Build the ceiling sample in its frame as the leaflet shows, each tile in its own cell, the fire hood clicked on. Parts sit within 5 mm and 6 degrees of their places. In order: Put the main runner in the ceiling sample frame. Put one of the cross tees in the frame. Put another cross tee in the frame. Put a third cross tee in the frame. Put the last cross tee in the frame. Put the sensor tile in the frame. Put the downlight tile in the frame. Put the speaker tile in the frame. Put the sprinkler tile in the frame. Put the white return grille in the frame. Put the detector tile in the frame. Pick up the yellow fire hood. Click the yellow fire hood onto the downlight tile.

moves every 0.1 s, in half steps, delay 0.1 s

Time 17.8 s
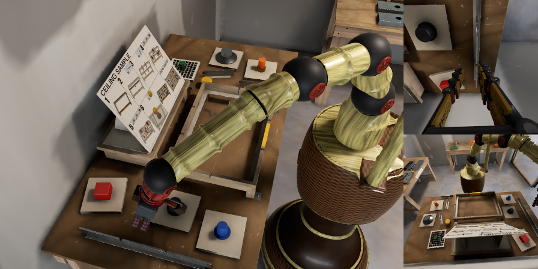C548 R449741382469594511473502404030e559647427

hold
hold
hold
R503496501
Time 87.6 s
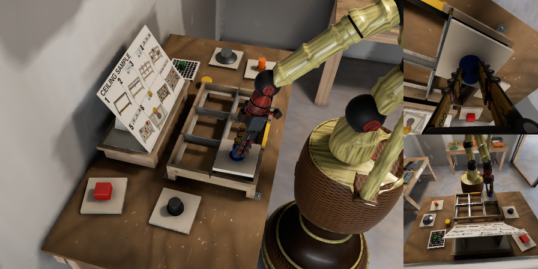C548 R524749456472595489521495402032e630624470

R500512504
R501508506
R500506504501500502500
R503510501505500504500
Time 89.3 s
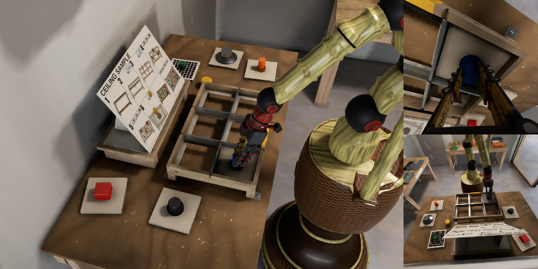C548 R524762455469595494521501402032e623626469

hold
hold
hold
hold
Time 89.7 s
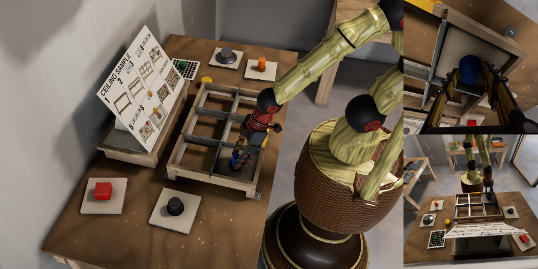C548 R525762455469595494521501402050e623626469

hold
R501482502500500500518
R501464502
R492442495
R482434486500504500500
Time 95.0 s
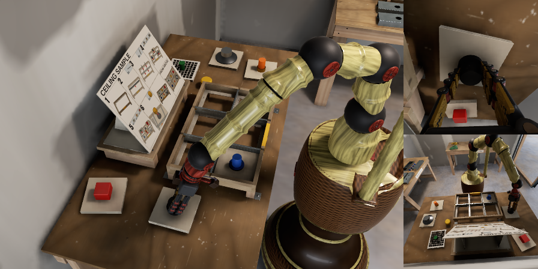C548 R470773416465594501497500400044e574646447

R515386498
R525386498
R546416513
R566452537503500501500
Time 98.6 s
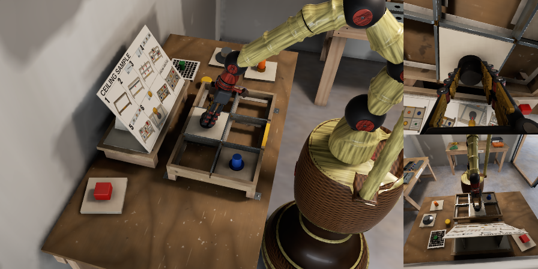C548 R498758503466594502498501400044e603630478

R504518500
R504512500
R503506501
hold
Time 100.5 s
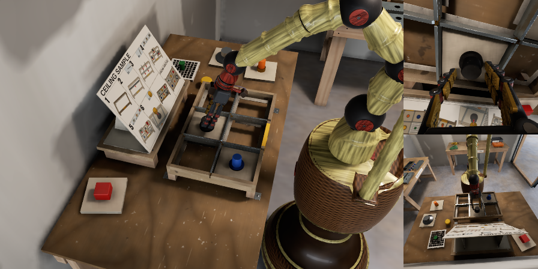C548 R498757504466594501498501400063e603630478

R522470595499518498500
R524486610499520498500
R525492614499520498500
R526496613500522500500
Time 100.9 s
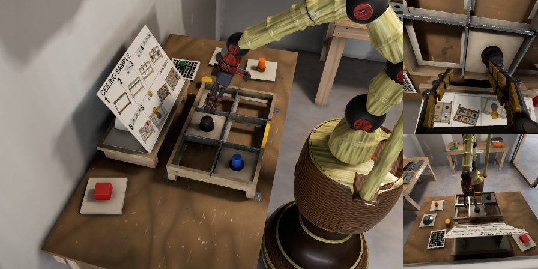C548 R502749521466594504487500401078e606628481

R526498613502522499500
R527498611502522499500
R525498612502522499500
R525500612502522499500
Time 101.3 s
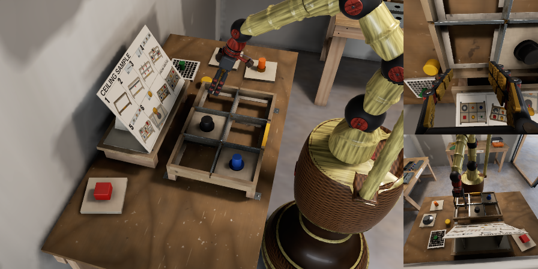C548 R507749544468594508473499404078e604629488

R525500612502520499500
R525498612502520499500
R525496612502522499500
R524498610502522499500
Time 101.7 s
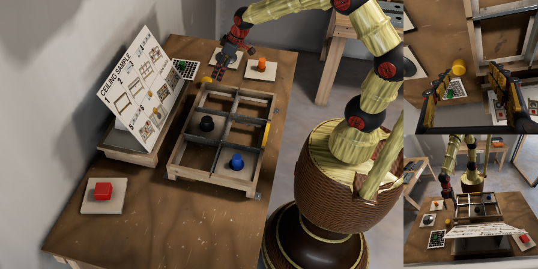C548 R512749567470595512459499409078e601631497

R526500609502522499500
R524498610503520498500
R524498610502520499500
R525498607502520499500
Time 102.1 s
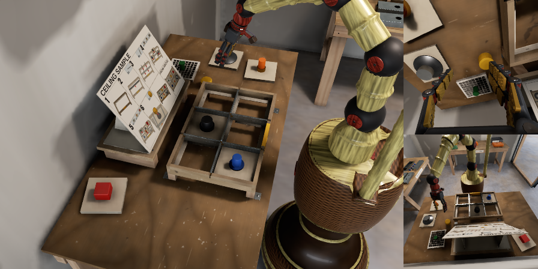C548 R518749590473595516446499416078e598635508

R524502606502522499500
R522506602502520499500
R520514596502518499500
R515526585503516501500
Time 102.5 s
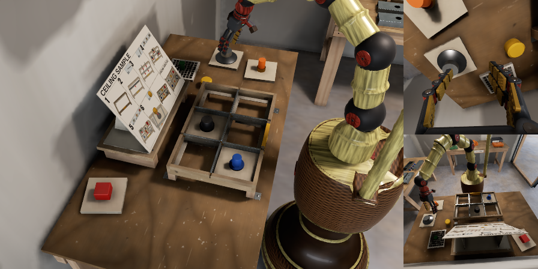C548 R523750613476595519435499424078e595641521

R510538569503514501500
R505538542
R500530519503504501500
R499516503
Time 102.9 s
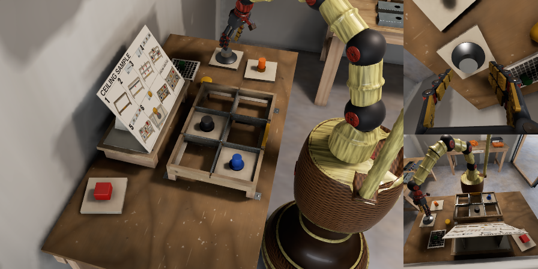C548 R525757628478595521428499430078e592648531

hold
hold
hold
hold
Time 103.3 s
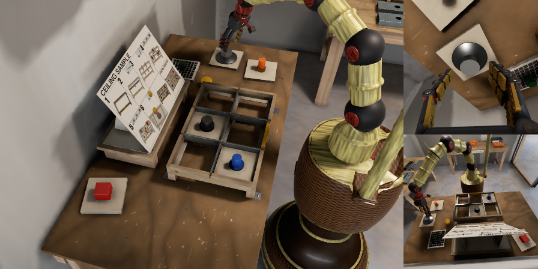C548 R525760628478595522428499431078e592650532

hold
R500496496
hold
R501494494
Re496520500
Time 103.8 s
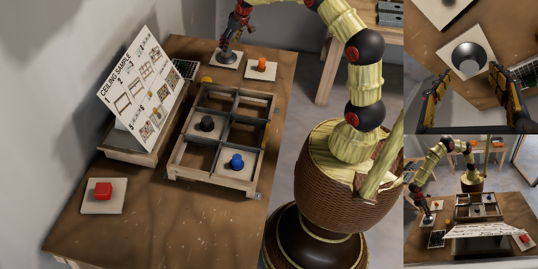C548 R525760628478595522428499431078e591650532

hold
hold
R498512504
R495530510
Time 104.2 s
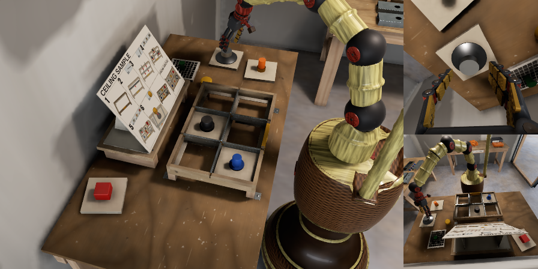C548 R525760628478595522428499431078e592650531

R491550515499500498500
R489554516
R490548511
R494534506
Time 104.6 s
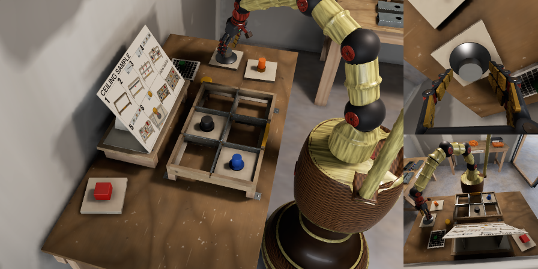C548 R523771632479595521428500431078e589657536

R498514501
R499502498
hold
hold
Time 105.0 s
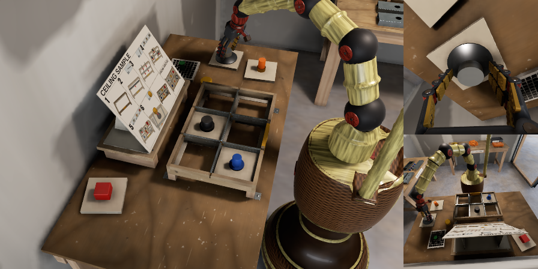C548 R522774632479595522428500431078e587660538

R502496499500500500460
R503496498500500500460
R503496498501500502460
hold
R501494497500500500460
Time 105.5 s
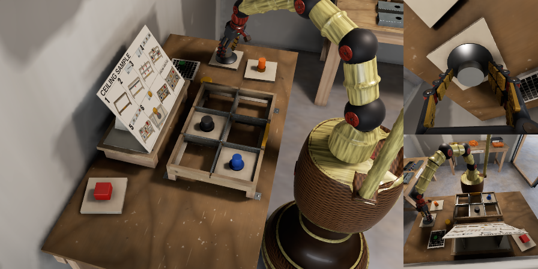C548 R522775632478595522428500431073e587660538

R501494497502500499460
R501496497502500499460
R501496497500500500490
R501496497500500500490
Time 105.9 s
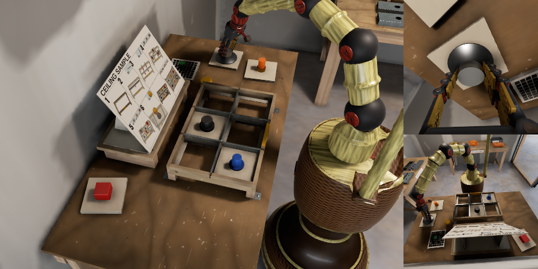C548 R522774632478595523428500431053e587659538

R501496497500500500490
hold
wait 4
R502482499
R502462496
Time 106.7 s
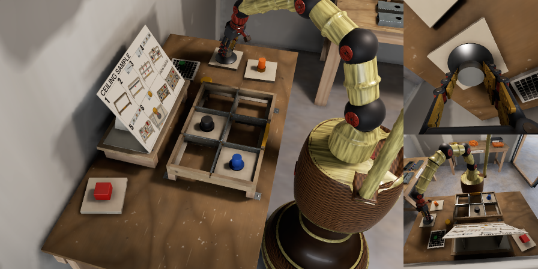C548 R522774632479595522428500431053e587659538

R502432496
R504408488
R510398470
R514402451
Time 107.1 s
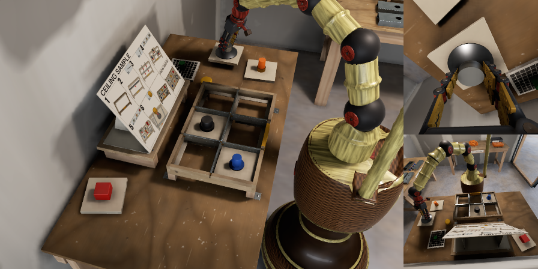C548 R522764632479595522428500431053e589654535

R517418430
R520436412501500497500
R523460398
R525476392
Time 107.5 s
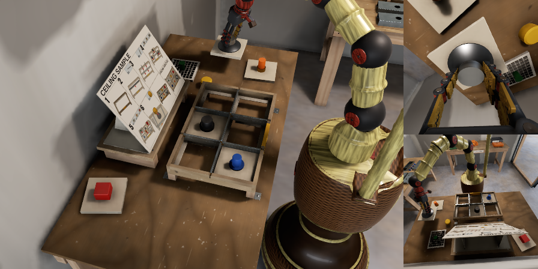C548 R525747619479595523428501431053e595641522

R528490390499498498500
R528494390501498497500
R528496390
R525496390
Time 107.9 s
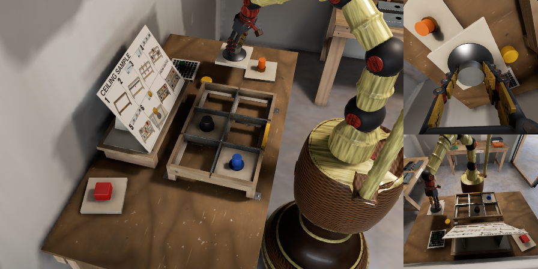C548 R530745597480595524428502431053e602632506

R525498390498500497500
R526496391
R526498391501498497500
R528498390501498497500
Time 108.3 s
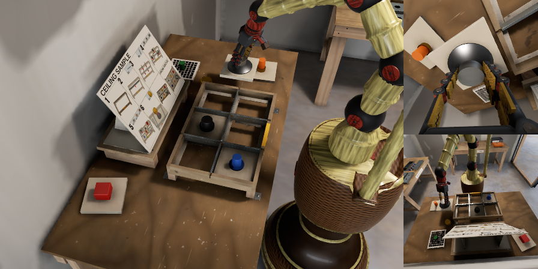C548 R534745575481595524428503431053e610627491

R527496389
R526496391
R526498394499500498500
R524500400
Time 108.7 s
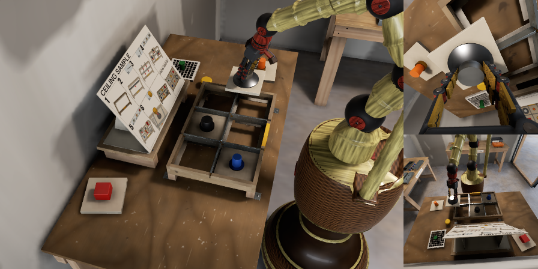C548 R539745552482595525428505430053e621624478

R521502406499498498500
R522506418499498498500
R517510440
R510510463
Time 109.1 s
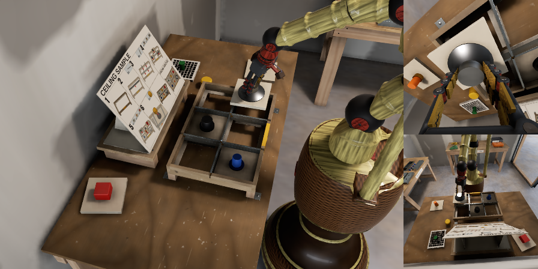C548 R543746533483595526429506430053e631624470

R504506483
R502502496499500498500
R503498501e508514497
hold
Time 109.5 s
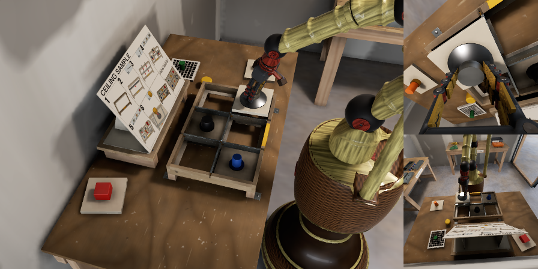C548 R544748528483595525429506430053e632624469

hold
R505494504
R504496507
R504498507
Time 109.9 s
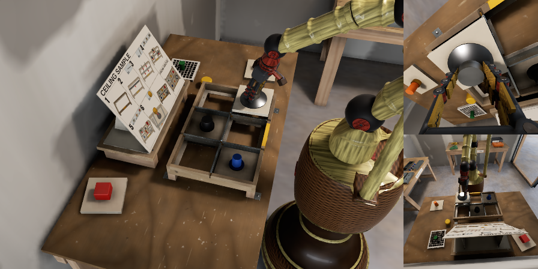C548 R544748528484595525429506430053e633625469

R502502503
R503508501
R502512499
R501510497
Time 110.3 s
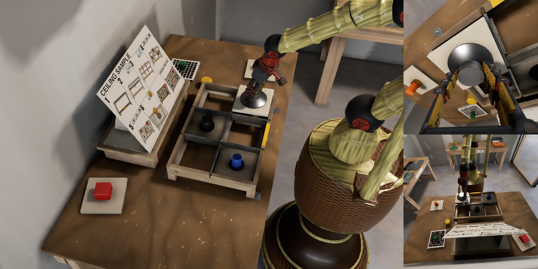C548 R545750529484595525429506430053e632625469

R498506497499500503500
R499506498
R503512501498500504500
R507518503495500508500
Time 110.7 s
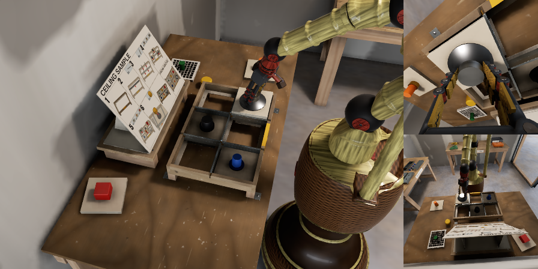C548 R544752529483595525429506430053e630626470

R509524504495500510500
R509526504
R507524500499500503500
R503518501
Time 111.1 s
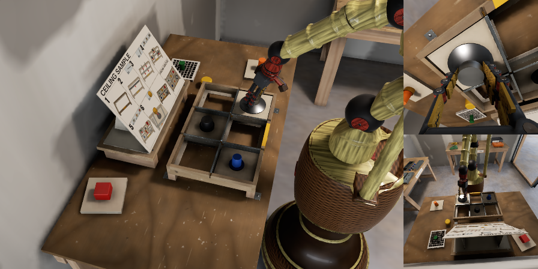C548 R545758529478595522429500430053e629627471

R503512501
hold
hold
R502496499
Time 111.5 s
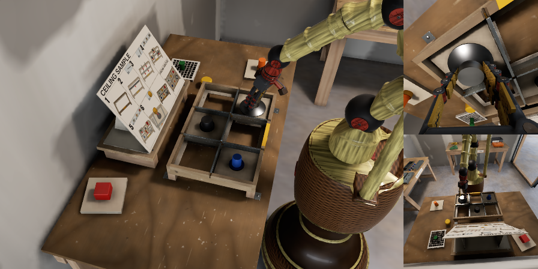C548 R545762529478595522429500430053e627627472

hold
R501498502500500500519
hold
R503498501
hold
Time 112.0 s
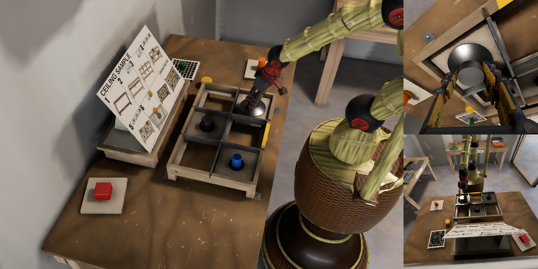C548 R545762529478595522429500430053e627627472

hold
hold
hold
hold
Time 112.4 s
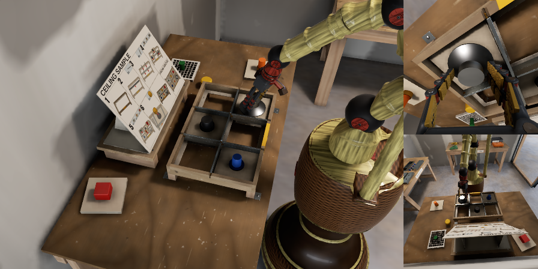C548 R545762529478595522429500430072e627627472

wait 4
R504498502
hold
hold
hold
R501482502
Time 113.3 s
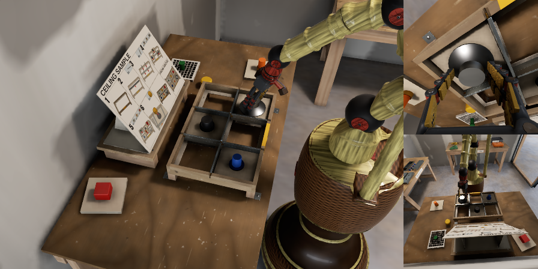C548 R545762530478595522429500430072e627627472

R502464503500500500485
R505444511
R512436526
R517446558500498500500
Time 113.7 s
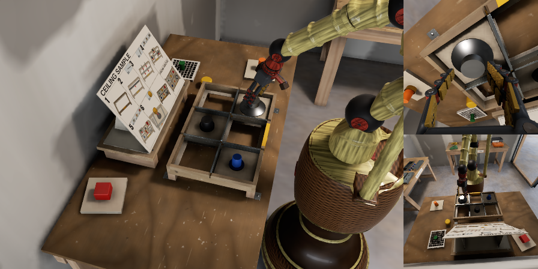C548 R546754531478595522429500430072e630626470

R525466588500496500500
R530486604500496500500
R532492607500496500500
R535498605502496499500
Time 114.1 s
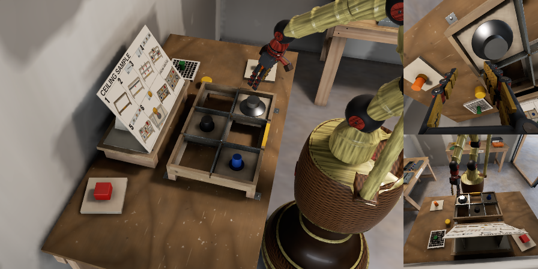C548 R551748549476595521431499428057e629624471

R535498605502496499500
R533498605502496499500
R533498605502496499500
R533502605502496499500
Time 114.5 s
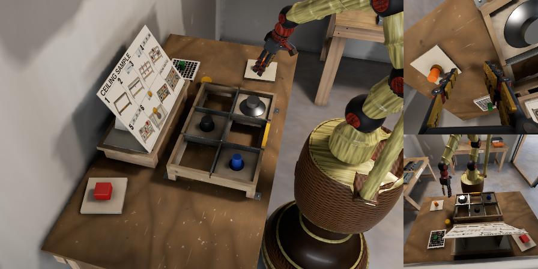C548 R558748570476595519434498425057e623625481

R532502603504496500500
R530506597504496500500
R527512592
R523524582502498499500
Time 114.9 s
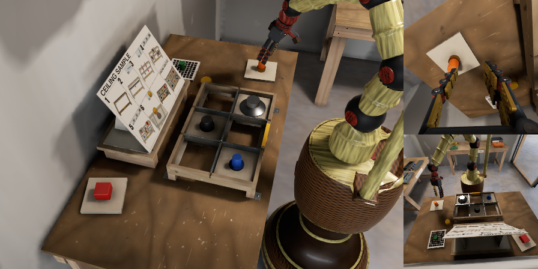C548 R564749591475595519436499423057e619628495

R516532568502498499500
R508534542502498499500
R503530519
R499516503
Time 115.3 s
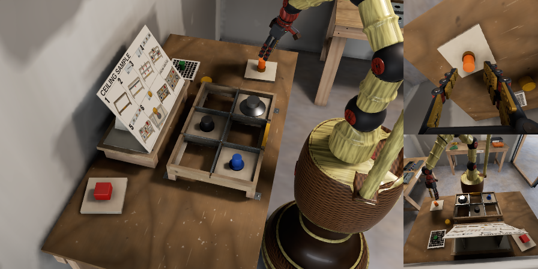C548 R567756604475595518438499422057e616632508

R501504497
hold
hold
hold
hold
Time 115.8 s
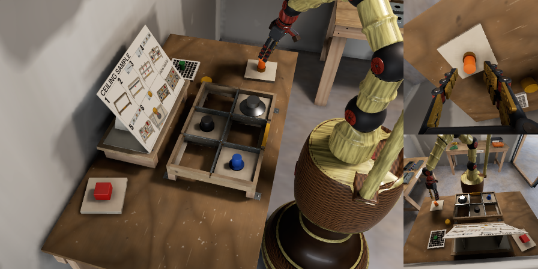C548 R567757604476595519437500422057e616634509

hold
R501496494
hold
hold
hold
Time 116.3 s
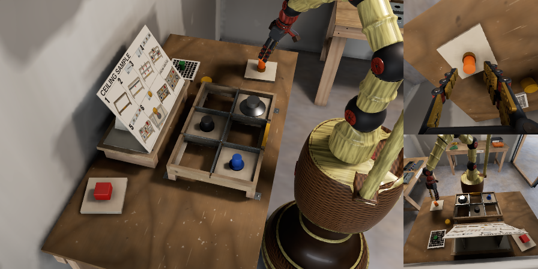C548 R567757604476595519437500422057e616633509

R498512504
R492528510500502500500
R487548513
R486554516
R490548511
